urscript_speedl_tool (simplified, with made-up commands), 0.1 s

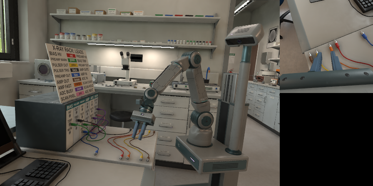R 6 341 875, -27 81 -52, -89 0 45, 23. Base. Camera 439, 1 15 99, 100 -6 0

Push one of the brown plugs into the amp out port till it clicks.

speedl(in_tool([-0.050, -0.154, 0.109, 0.51, -0.03, -0.70]), a=5)
rq_move(201)
set_base([0.000, 0.000, 0.00])
